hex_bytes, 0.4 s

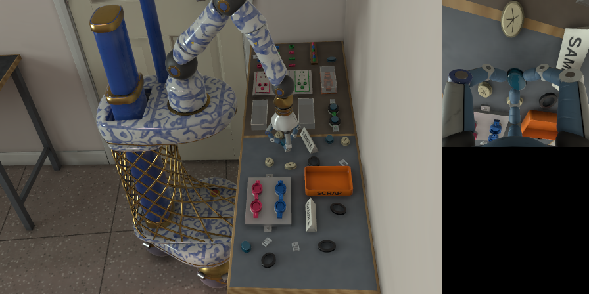R 94 1245 1377, 0 100 0, 93 0 -38, 30, tips 0 -23 132, 20 11 132, -20 11 133. Base. Camera 2035, -7 67 74, 99 11 0

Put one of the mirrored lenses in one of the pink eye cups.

44F7A469580C808B1EE62800800800800800800800800800800800800
